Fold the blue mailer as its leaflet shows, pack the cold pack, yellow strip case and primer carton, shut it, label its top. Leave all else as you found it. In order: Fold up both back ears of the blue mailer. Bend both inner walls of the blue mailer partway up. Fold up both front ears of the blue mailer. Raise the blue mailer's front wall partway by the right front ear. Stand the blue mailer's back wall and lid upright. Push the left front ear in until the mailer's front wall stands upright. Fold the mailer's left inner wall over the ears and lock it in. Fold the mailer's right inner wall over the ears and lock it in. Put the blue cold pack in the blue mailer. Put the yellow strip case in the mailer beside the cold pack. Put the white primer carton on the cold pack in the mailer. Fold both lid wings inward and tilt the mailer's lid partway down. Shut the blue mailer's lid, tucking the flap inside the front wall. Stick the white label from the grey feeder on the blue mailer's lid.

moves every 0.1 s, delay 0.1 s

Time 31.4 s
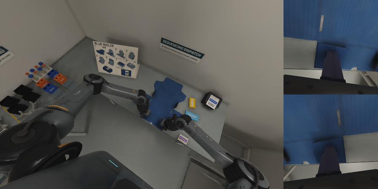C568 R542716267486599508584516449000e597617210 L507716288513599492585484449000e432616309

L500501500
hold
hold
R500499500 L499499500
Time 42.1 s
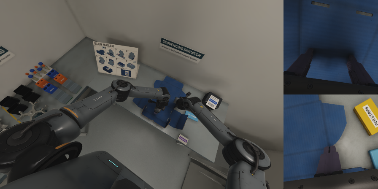C568 R580704315525587542586500449002e593604227 L535718301500600500552500586079e470614299

R492494486503499498500
R490495484500499500506
R486495479499500501506
R483496474
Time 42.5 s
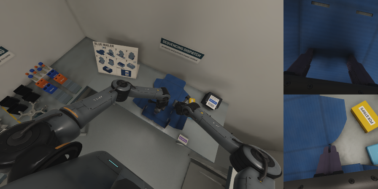C568 R576700308528584546585500448003e597603223 L535718300500600500552500585079e470614299

R480501470
R479507467e506501491
R479514467497499502500e503504493
R481519470
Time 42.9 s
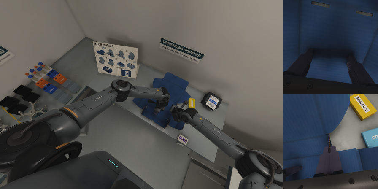C568 R570701298527584546586500448003e600603219 L535718300500600500552500585079e470614299

R483522473
R486522479
R492516488
R496510494
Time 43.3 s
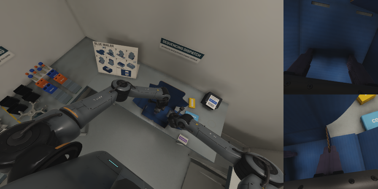C568 R566706291527585545585500448003e600606217 L535718300500600500552500585079e470614299

hold
hold
R499505498499499501490 L497509498
L496497498
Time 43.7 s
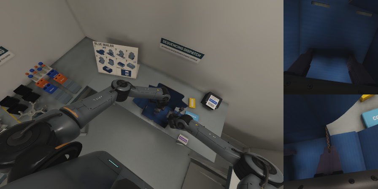C568 R565707291527585545586501449002e600606217 L535718300500600500552500585079e470614299

L494482499500499500471
L494465501
L491457502
L481460501501500499500e474480524
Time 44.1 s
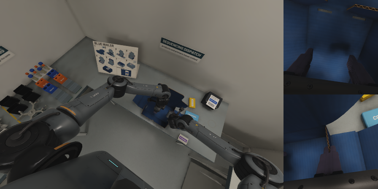C568 R565707290526585545586501449002e600606217 L532705300500600500552500586079e464610306

L470467500502500498500e468472528
R498504499 L461474500502500497500e462472526
R498505498 L458480501502500497500e457481520
R498506498 L458491502502500497500
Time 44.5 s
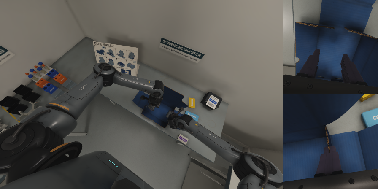C568 R565707290527585545586500449002e600606217 L517693301505600504552494585050e447600316

R497506497 L462502503502500497500
R497507497 L474511503502500498500
L488516502
L496515500
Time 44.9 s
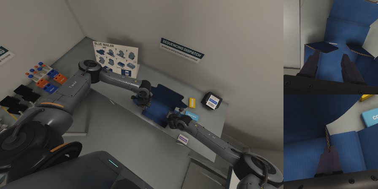C568 R565707290528584546586500448002e600607217 L506696302508599507551490585050e434601318

L500509502
L504505508
L509505515
L511507519
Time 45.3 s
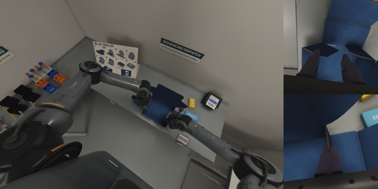C568 R565708290528584546586500448002e600607217 L508698306508599506551490585050e436601317

L511509519
L509511516500500500500
L507512513499500500500
L505513510499500501500
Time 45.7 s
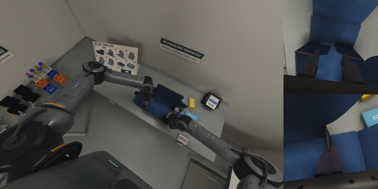C568 R565707290527584546586500448002e600607216 L513700314508600505551492586050e440601317

L503513507
L500510502
L498507499500500500500
hold
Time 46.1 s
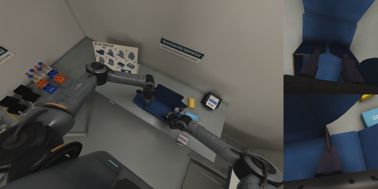C568 R565707290527584546586500448002e600607216 L514702316507600504551493586050e442602316

hold
R498501499500500500500
hold
hold
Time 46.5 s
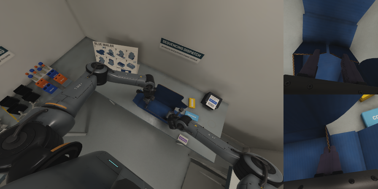C568 R565707290528584546585500448002e600607217 L514702316507600504551493586050e442602316

hold
R499501499500500500500
hold
hold
hold
R499501499500500500538
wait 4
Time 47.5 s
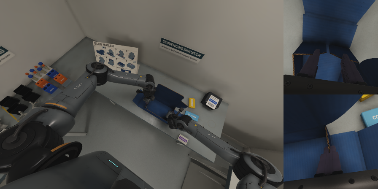C568 R565707290528584546585500448015e600607217 L514702316507600504551493586050e442602316

hold
hold
hold
R500500498498500501500
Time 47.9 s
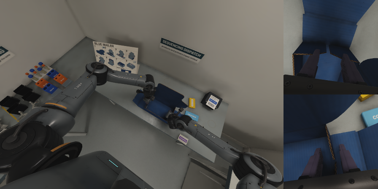C568 R565708290528584546585500448040e600607217 L514702316507600504551493586050e442602316

R500501493491499506500
R500501489486499509500
R496500487485500509500
R491499487486500508500
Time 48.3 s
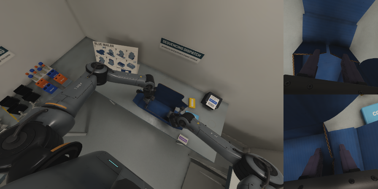C568 R565708287520592534586500449040e600607217 L514702316507600504551493586050e442602316

R494500492492500505500
R498500497
hold
R499500499499500500460
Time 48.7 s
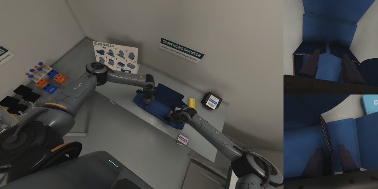C568 R563707285514596524586501449040e599607218 L514702316507600504551493586050e442602316

hold
hold
hold
hold
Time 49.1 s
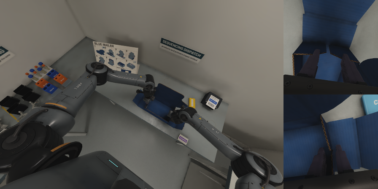C568 R563707285514596524586500449011e599606218 L514702316507600504551493586050e442602316

hold
R500502498
R500504499500500500500 L498506497
R499506500
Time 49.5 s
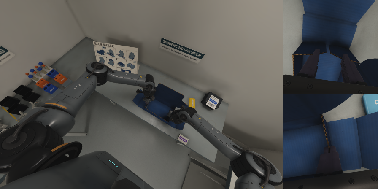C568 R563707285514596524586500448002e598607219 L514702316507600504551493586050e442602316

hold
hold
L498505497500502501500
L496497498500511501500
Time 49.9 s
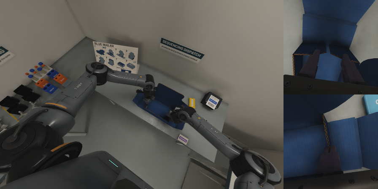C568 R562707286514596524586500448002e598607219 L514702316507600504552493585050e443602316

L492490500500520502500
L485487506501527502500
L478490512501532502496
R500506499 L471495513500533502500
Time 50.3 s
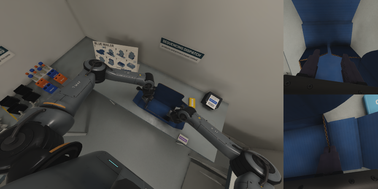C568 R562707286514596524586500448002e598607219 L510698318505600503577494564050e438596319

L470497515500533502496
L469498516500533502500
L468499516500534502497e482483505
L468500516500534502500e483484504
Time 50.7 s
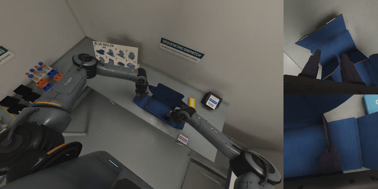C568 R562707286514596524586500448002e598607219 L496697324503600501598497518046e429590321

L468499516500533503500
L467499515501533503500
L469503516501532502500
L471519515500525501500
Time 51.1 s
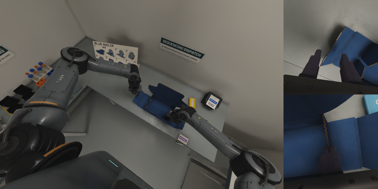C568 R562707286514596524586500448002e598607219 L482696331500600501595501468045e421585322

L477536512500517501500
L492548502500509501500
L509548494
L522532486
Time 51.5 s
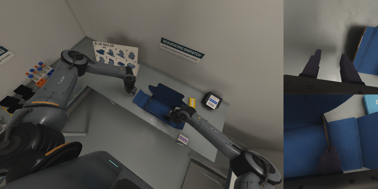C568 R562707286514596524586500448002e598607219 L475713335498600500585502448045e426594320

L527513483
L524503486e520504498
L516501489
L511500493
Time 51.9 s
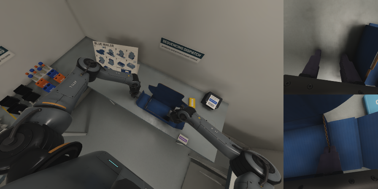C568 R562707286514596524586500449002e598607219 L485719329499600501585502448045e434598319

L508500494
L506496496500500499500
L504492497499500498500
L503488498498500497500
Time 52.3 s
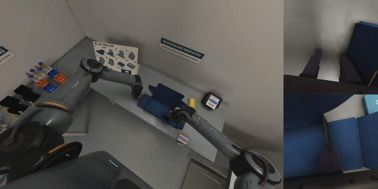C568 R562707286514596524586500449002e598607219 L488718327499600501586501448044e434598319

L503485498497500495500
L503482498497500491500
L504479497497500487500
L507477495498500485500
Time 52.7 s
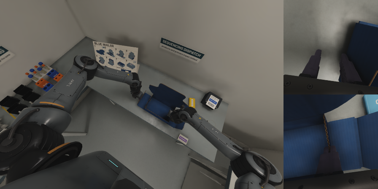C568 R563707285513596524586501449003e599606218 L489712327509600498585491449044e424594320

L511477493499499483500
L515480491499498483500
L516484490498498483500
L517488490496499483500
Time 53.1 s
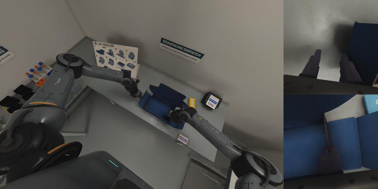C568 R562707286513596524586501449002e599607219 L494703323532595497582470451045e411592318

L518491489494499484500
L521495487493499485500
L522498485493498485500e496510496
L523499485494498486500
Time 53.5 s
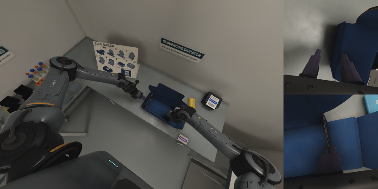C568 R562707286514596524586500449002e598607219 L503700318554584490573448456045e406595316

L522500486496499488500
L514501491498499493500
hold
hold
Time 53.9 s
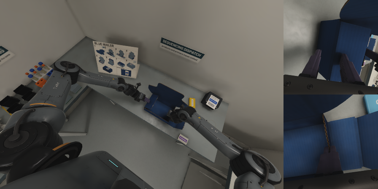C568 R562707286514596524586500449002e598607219 L510699314565575487566436460045e407599315

hold
L499500499
L501500498
L508501494501499500500
L515501490503498501500
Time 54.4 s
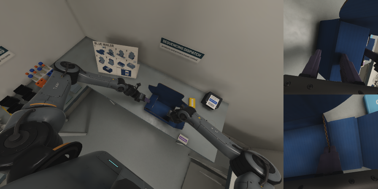C568 R562707286514596524586500449002e598607219 L511699313565575487566436460045e407600315

L514502491506498506500
L509503496509498511500
L504504500511498513500
L503504501511498513500
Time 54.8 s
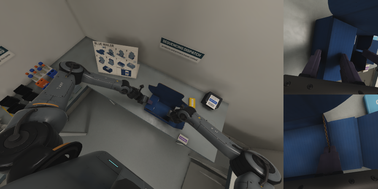C568 R562707286514596524586500449002e598607219 L516700311554584500575451455045e415600317

L503505501511499512500
L503506501512499512500
L503507502512499512500
L503507503512499512500e535502500
